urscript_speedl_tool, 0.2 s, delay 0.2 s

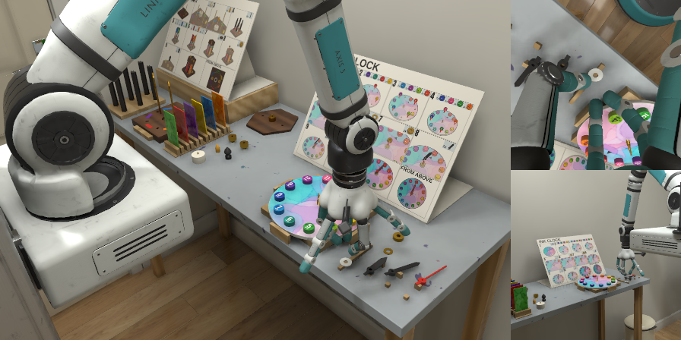R 130 659 719, 0 100 0, -40 0 92, 22, tips 0 -22 143, 111 -36 131, 10 14 144, -10 14 144, -110 -36 132. Base. Camera 721, -4 55 83, 100 7 0

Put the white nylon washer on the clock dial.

speedl(in_tool([-0.002, 0.002, 0.007, 0.00, 0.00, 0.00]), a=5)
rq_move(208)
set_thumb([0.000, -0.032, 0.018])
set_index([0.012, -0.001, -0.012])
set_middle([0.028, 0.033, 0.017])
set_ring([-0.026, 0.035, 0.016])
set_little([-0.018, -0.007, -0.017])
set_base([0.000, 0.000, 0.00])
